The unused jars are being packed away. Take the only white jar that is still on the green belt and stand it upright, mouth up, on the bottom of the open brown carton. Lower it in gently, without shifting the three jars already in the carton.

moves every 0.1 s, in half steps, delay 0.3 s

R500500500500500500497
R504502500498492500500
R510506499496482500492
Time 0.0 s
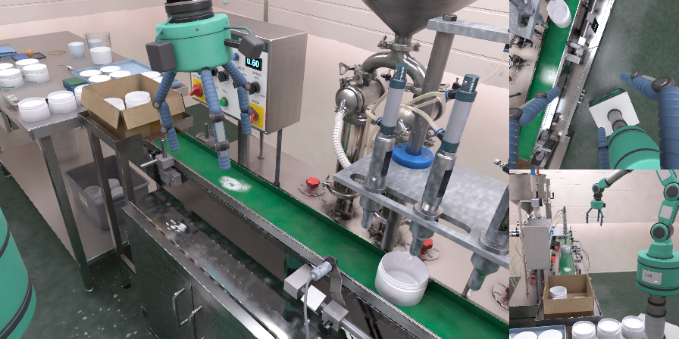C532 R484573387515599492528489405128e357446389

R520510496492466501500
R528514495488452501485
R534518494486440500500
R538520494486434500493
R538520494484432500500
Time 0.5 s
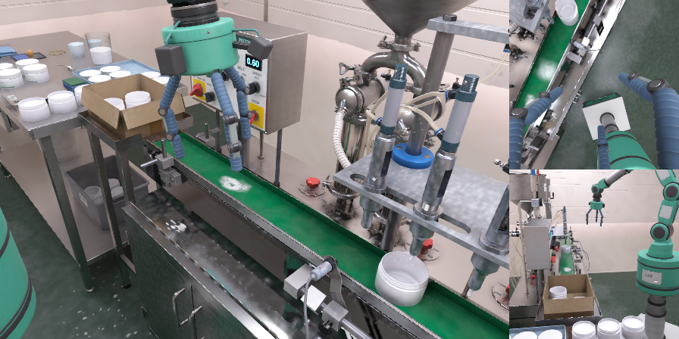C532 R487575386515598490549484415113e361447389

R540520494484432500494
R540520494484430500500
R539520492484430500493
R540520494484432500500
R538518496484432500494
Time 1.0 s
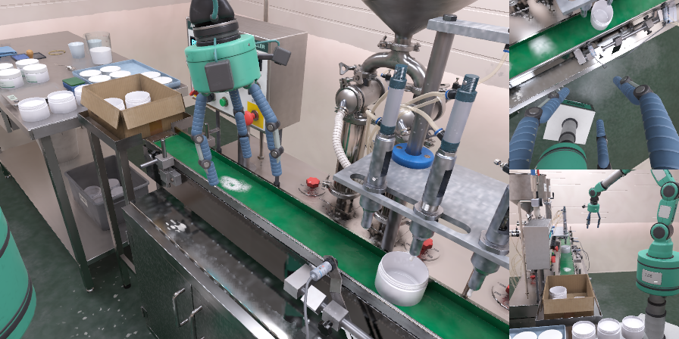C532 R497581384521597488590476463100e369449389

R540520494484430500500
R540520494486430500493
R538520494484430500500
R540520494484432500494
R540522496484432500500
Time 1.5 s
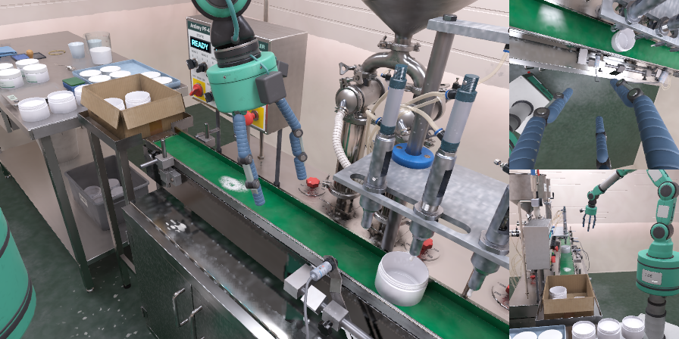C532 R508587382527596490593476527080e378451389

R540522494482430500495
R538520494480430498500
R538520494480432498496
R540520494480432498500
R538520494478432498496
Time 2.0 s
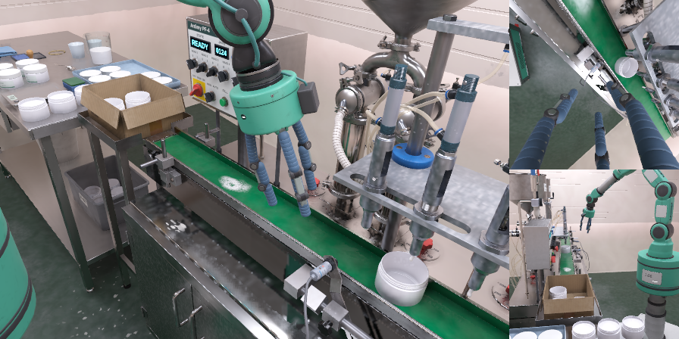C532 R518592381532595493558486580069e386454387

R538520496476432499500
R540520494474434499497
R540520494474434499500
R540522494474434499497
R538520494474434497500
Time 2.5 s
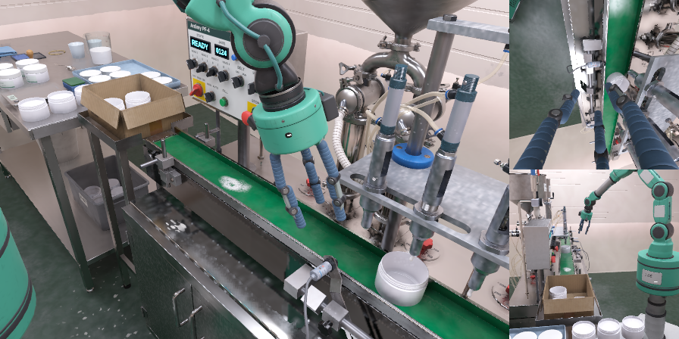C532 R529598379535593495500506600057e396459386

R538520494471434495497
R540520494471434495500
R540520494471436495500
R538522494471436495497
R538518494471434495494
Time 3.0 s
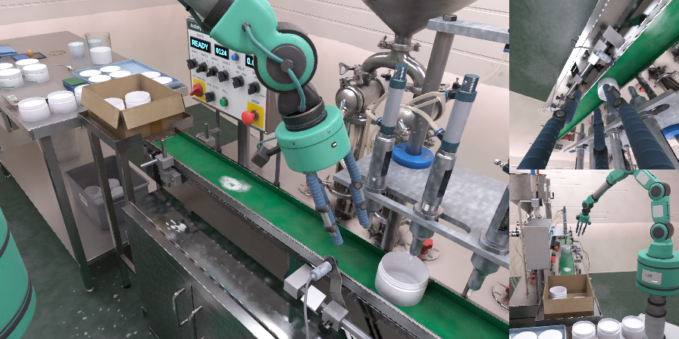C532 R539603377540591494444530577051e404463386

R540518494471434495500
R540520494471436495500
R538522496471434495500
R540520496471434495495
R538520494472434497500
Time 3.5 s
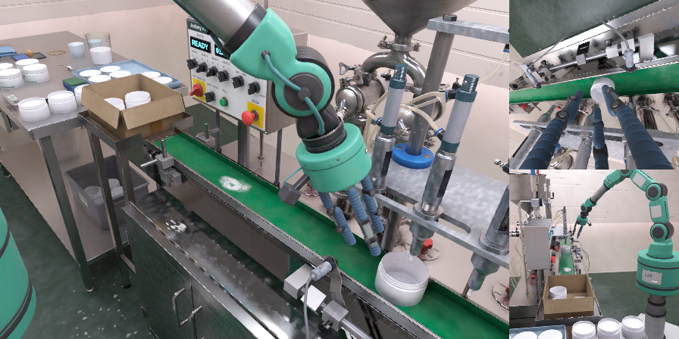C532 R549609375546589496414545523045e412468384

R538518494471436495500
R536520494475442495500
R532522497479452496500
R530530501484466498500
R532542503490480497497
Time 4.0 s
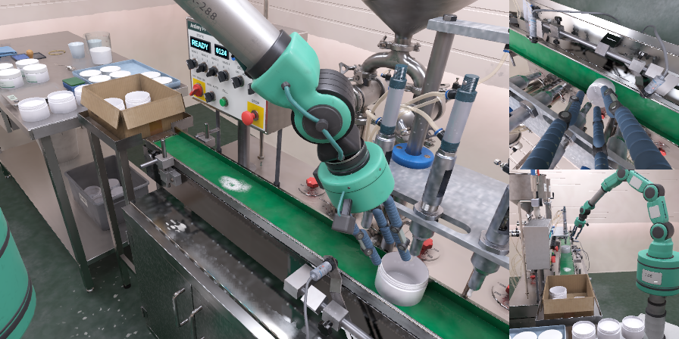C532 R559614374549587501418546466040e419474382

R530548503496490498497
R522540502
R512520501
R504508502
hold
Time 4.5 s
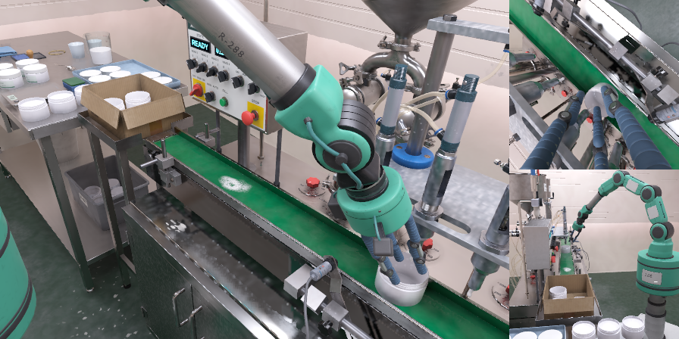C532 R567625374549587504429542444037e429484380

R500500500
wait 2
R500502500
R504516504
R511532507
R517544506
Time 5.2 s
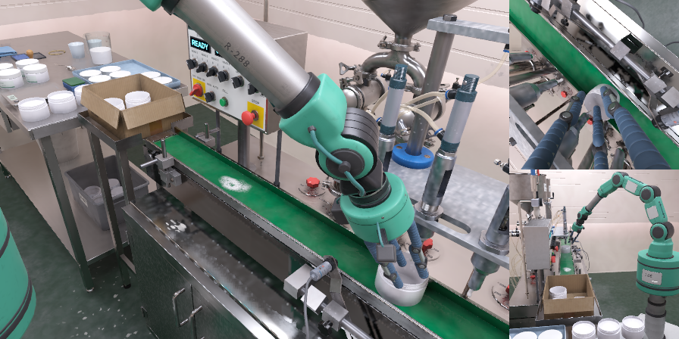C532 R568626374549587504429543444037e430485380

R519544506
R519540504
R521534504500500500493
R514526500
R512518501
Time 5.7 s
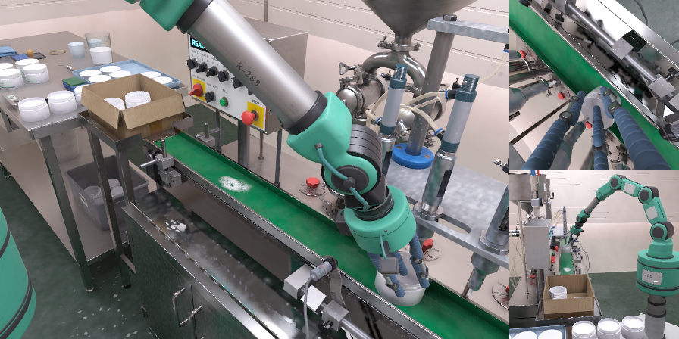C532 R571634375549587504428542444037e435490380

R504510500
hold
hold
R500498500500500498470
hold
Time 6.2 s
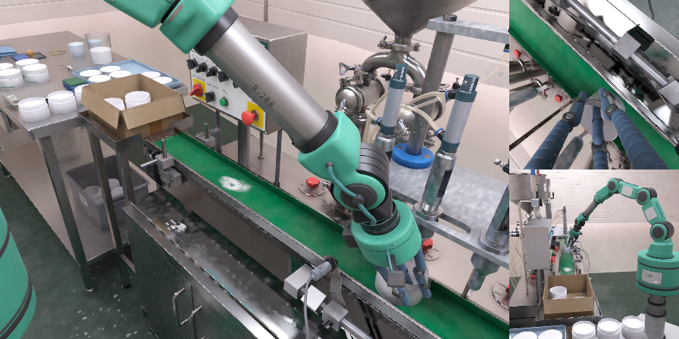C532 R575641375549587504428542444030e439496380

hold
hold
R500498502
R500488502
R500478500
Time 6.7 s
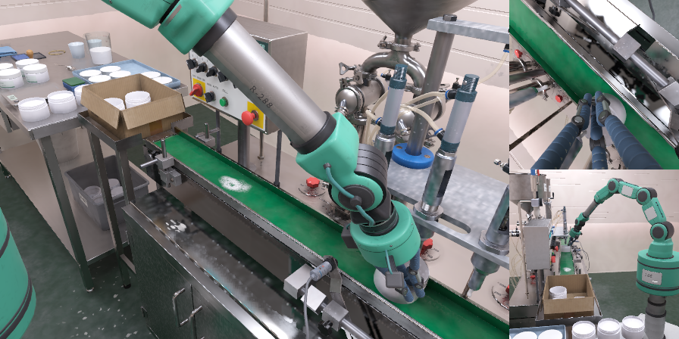C532 R575640375549587504429543444009e439496380

R502472500
R502478500502500500500
R500488500
hold
hold
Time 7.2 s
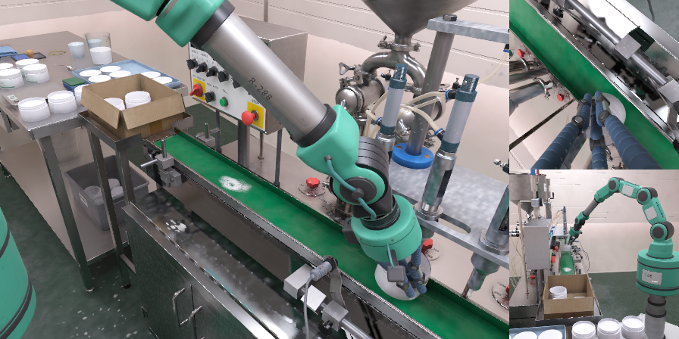C532 R575636375549587504429543444009e437493380

hold
R487498487
R471496473
R455494457
R444492452
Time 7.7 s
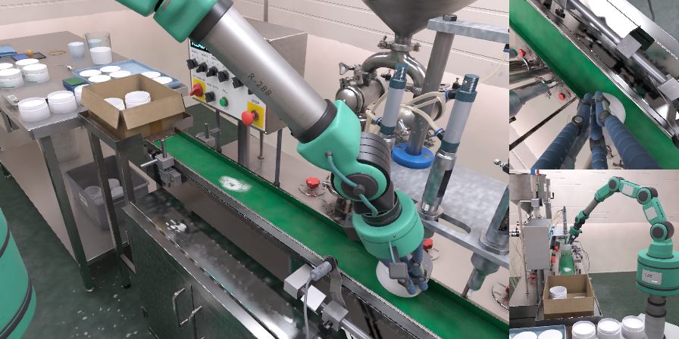C532 R574635374549587504429543444009e437493380

R435480457496500502500
R426462470492500503500
R416448489488500503500
R410442508486498503500
R412448538488494505500
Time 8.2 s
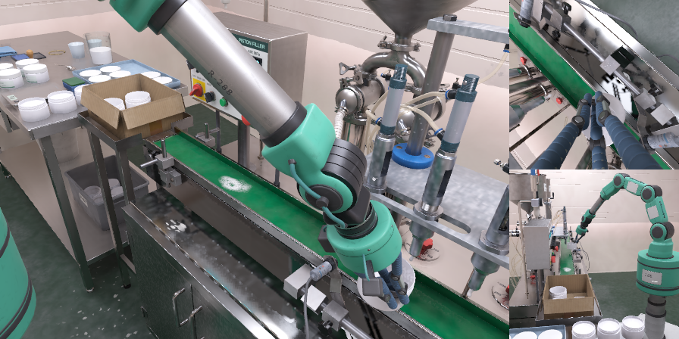C532 R561632365549587503429542443009e429487376

R416462563493490507500
R422480583497486506500
R428488592499484506500
R432496598501482506500
R437496601500482504500
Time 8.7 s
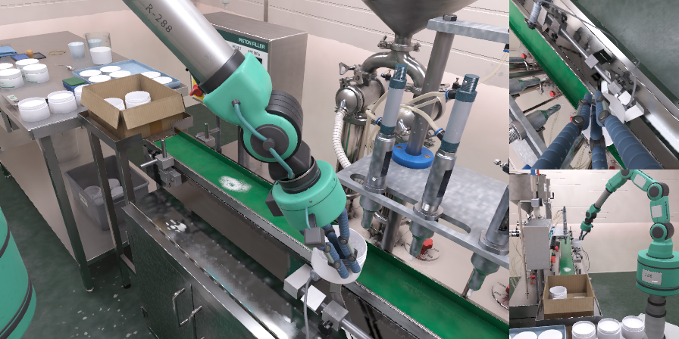C532 R538620373547588497431535437009e410471382

R439494605502484504500
R441496607502484504500
R445498607502482502500
R448498610500482502500
R452498612500484502500
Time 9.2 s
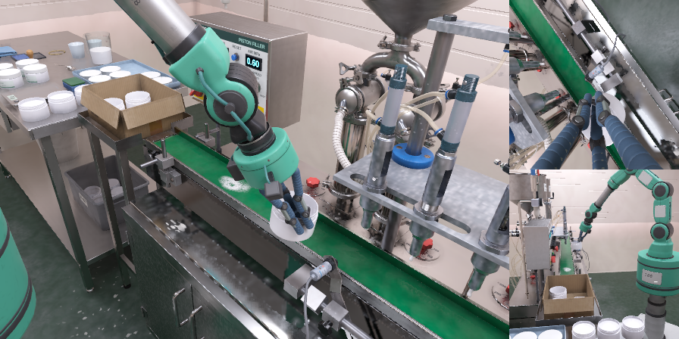C532 R520619402544590504441533426009e397463392

R454498612502484502500
R450498610502484502500
R448498610502484500500
R448496610502484500500
R443492609502482500500
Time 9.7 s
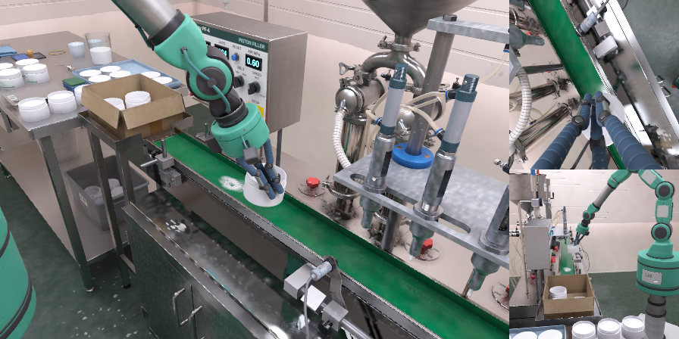C532 R508619430543590510452532419009e390460401

R439492605502482502500
R435492604502482502500
R433488602502484500500
R428488600502484500500
R424486597504484500500
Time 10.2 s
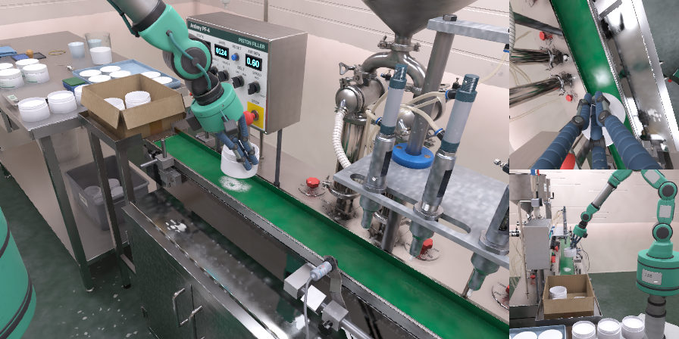C532 R493617457541590516464532412009e382459409

R422484593504482500500
R419484591502482500500
R419482589502484500500
R415482588502484502500
R415480588504482502500
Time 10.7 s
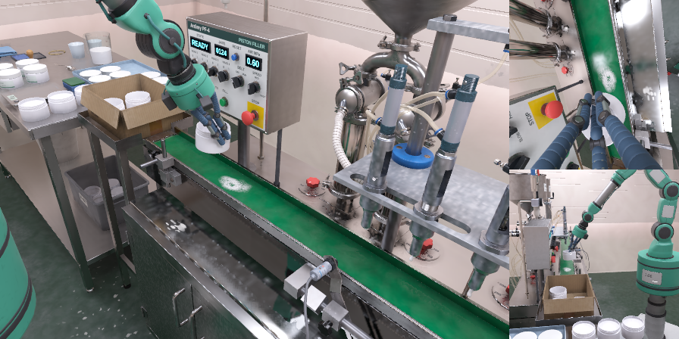C532 R474614481540589523477534409009e372457413

R415482588504482500500
R415482588502484500500
R415480588502484500500
R415482588502484500500
R415484586502482500500
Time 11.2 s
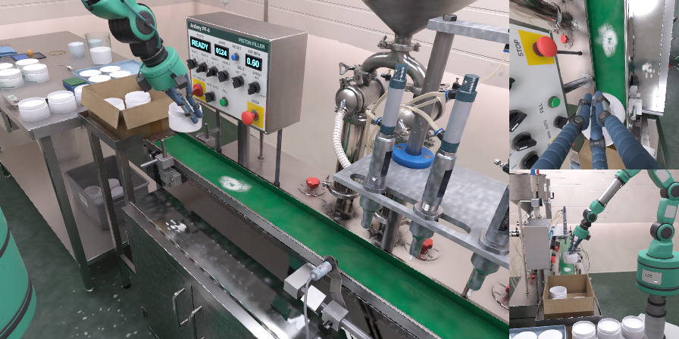C532 R456609501538588529489535407009e364455414

R413484588504482500500
R415488588504484502500
R415492586502486502500
R415494588502486502500
R415496588502486500500
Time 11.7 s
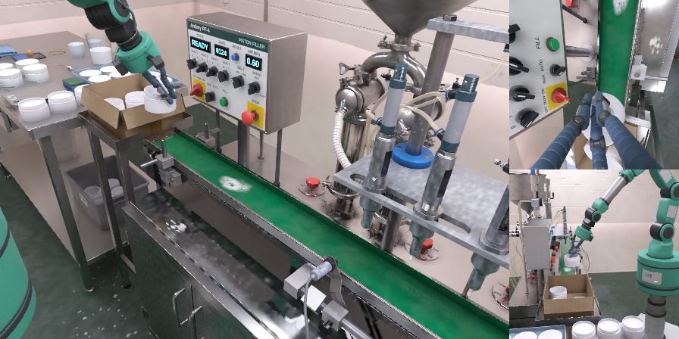C532 R432605526534587535504536407009e356456419

R413500588502486500500
R415502586502486502500
R422504577502488502500
R431502568502490502500
R447500552502492502500
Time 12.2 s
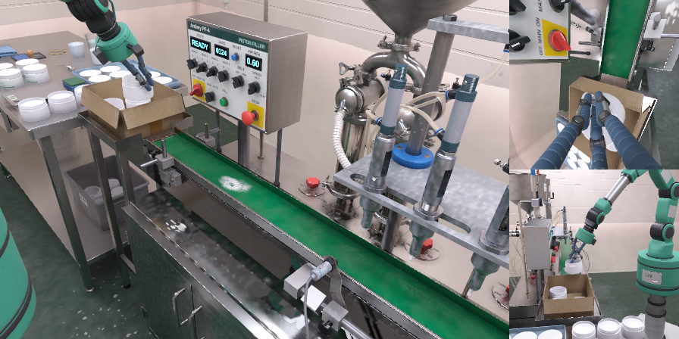C532 R411604548531587539515536408009e353458428

R466502536502494502500
R484500518
hold
hold
hold
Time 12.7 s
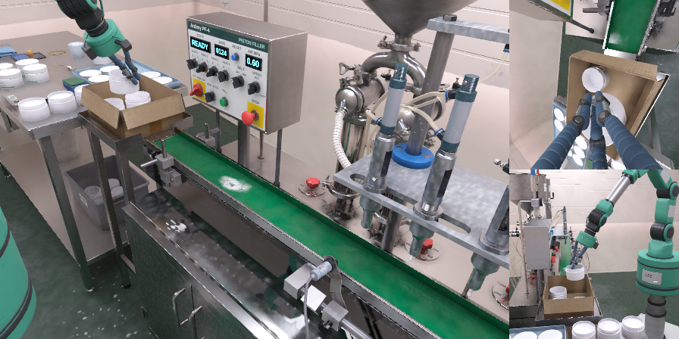C532 R399605560528587542520537409009e351460434

R496508500498494498500
R494520499496490498500
R494534499496490498500
R496544498498492500500
R498558500
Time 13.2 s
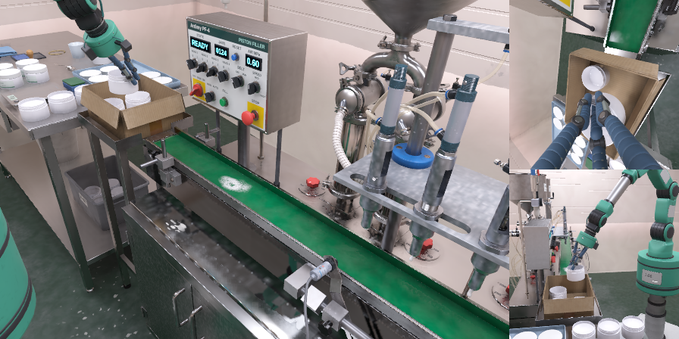C532 R399607560527587542523536410009e351460436

R500566500
R500570500
R500570498
R500570500
R500564498
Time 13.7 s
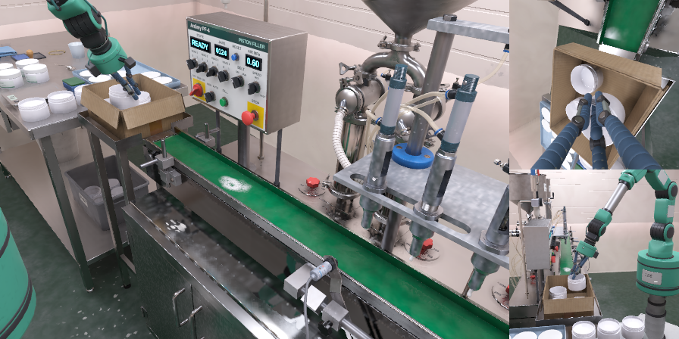C532 R398622560525588541526535410009e354467443

R500548498
R500532500
R500520500
R500518500
R500512500
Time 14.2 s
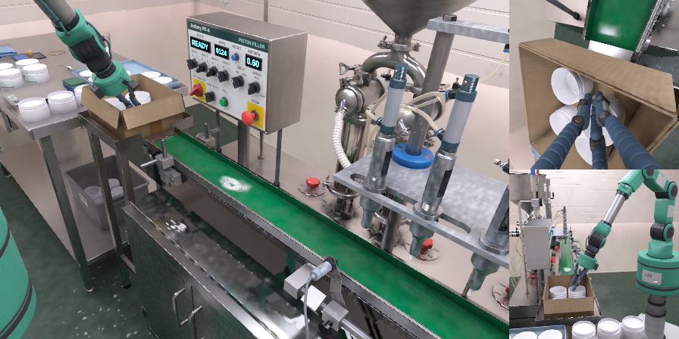C532 R398637560525587542527535410009e355477448

R500512498
hold
hold
hold
R500500500500500500500
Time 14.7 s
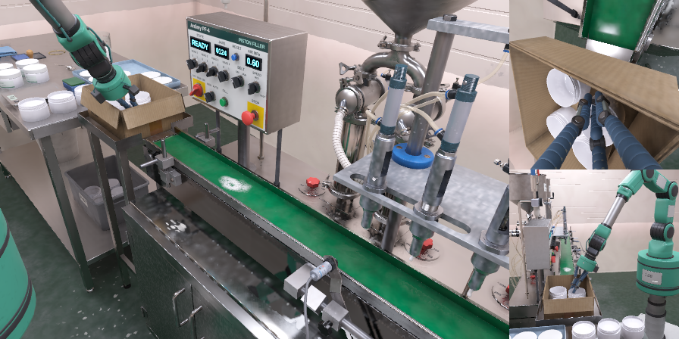C532 R398639560525587543526536411009e355479448

hold
hold
hold
R500500500500500500511
hold
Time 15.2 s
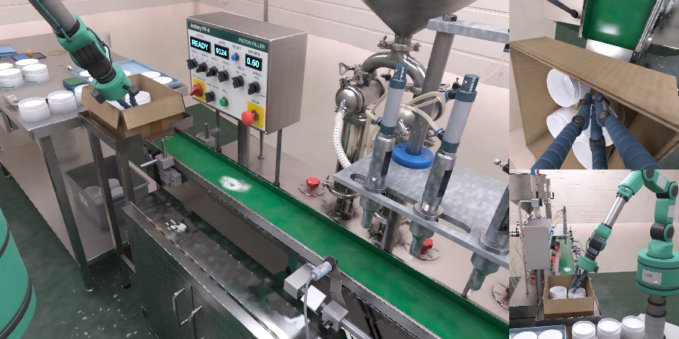C532 R398639560525587543527536411009e355479447

hold
hold
hold
hold
R500494500498500500500
R500484500496500500500
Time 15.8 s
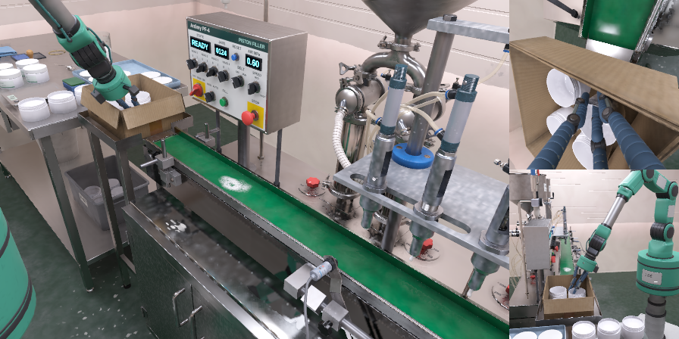C532 R398639560525587543526536411020e355479448

R500468500
R500448500
R500430500
R500410502
R498398498500500500520
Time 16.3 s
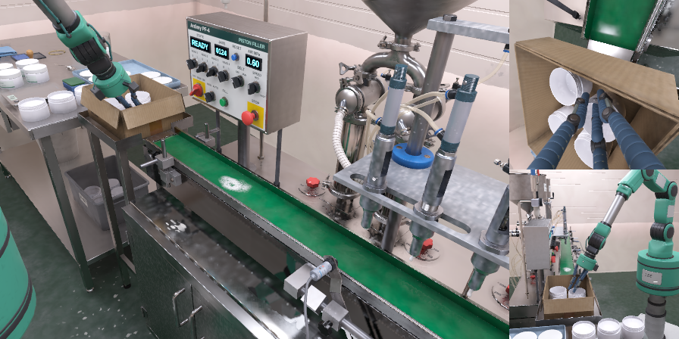C532 R398635560525587542526535410020e355474447

R495390494
R493392491498500500540
R491400489498500500540
R491418487498500500540
R493440491
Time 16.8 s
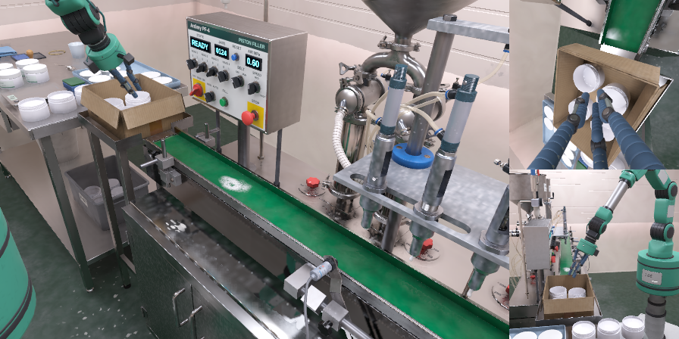C532 R398610560525587542527536410022e351458436

R497466494
R500484498
hold
hold
hold
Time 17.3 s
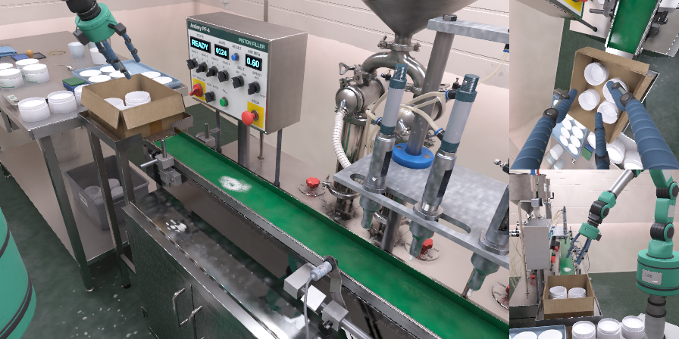C532 R396593557525588541527535410069e349452428

hold
hold
hold
hold
hold
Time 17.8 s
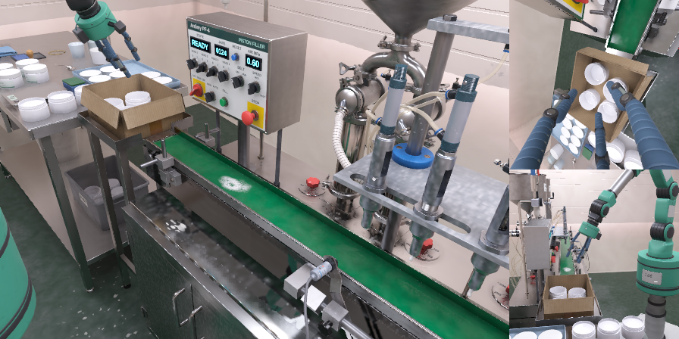C532 R396593557525588541527535410069e349452428

hold
hold
hold
hold
hold
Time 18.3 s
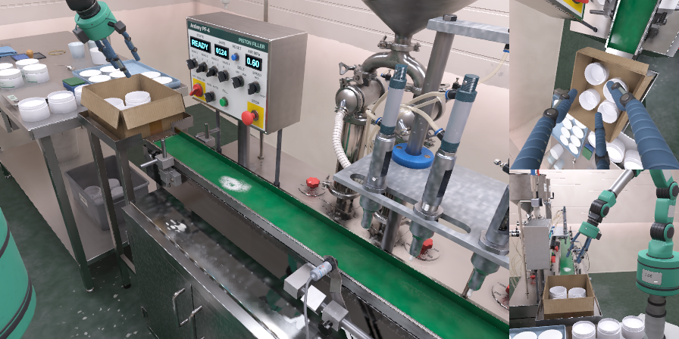C532 R396593557525588541527535410069e349452428

done
